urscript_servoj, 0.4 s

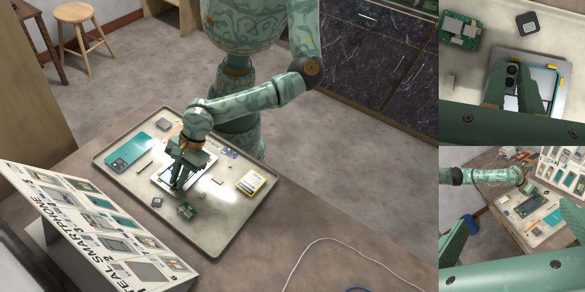R joints 50 45 -34 118 -88 70 -47, 405 -70 436, 4 95 -30, 99 -7 -10, 110. L joints 23 50 -35 82 53 -67 -117, 496 457 39, 43 17 -89, 37 -93 0, 15. Torso joints 451. Camera 662 890 748, -36 -53 -77, -86 50 6
servoj([0.8768, 0.7822, -0.5898, 2.0536, -1.5357, 1.2206, -0.8263]) # right
rq_move(0) # right
servoj([0.4007, 0.8793, -0.6098, 1.4330, 0.9228, -1.1619, -2.0439]) # left
rq_move(221) # left
set_torso([0.451])

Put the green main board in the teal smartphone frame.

servoj([0.3957, 0.8823, -0.6081, 1.4366, 0.9131, -1.1531, -2.0413]) # left
rq_move(186) # left
